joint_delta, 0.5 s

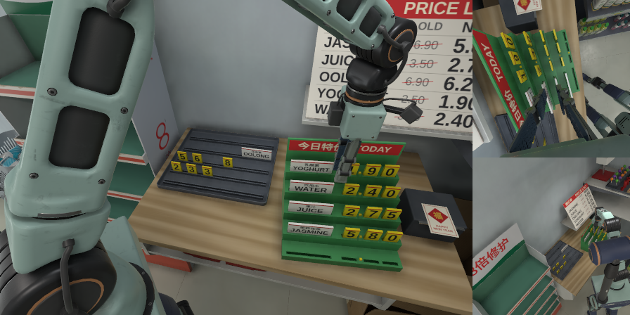R joints -9 29 -12 94 7 58 -144, 550 -3 237, 2 0 -100, -67 -74 -1, 26. Torso joints 437. Base. Camera 155 -230 658, 36 64 -68, 85 -53 -5

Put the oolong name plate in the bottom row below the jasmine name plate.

R384438530535472529670500
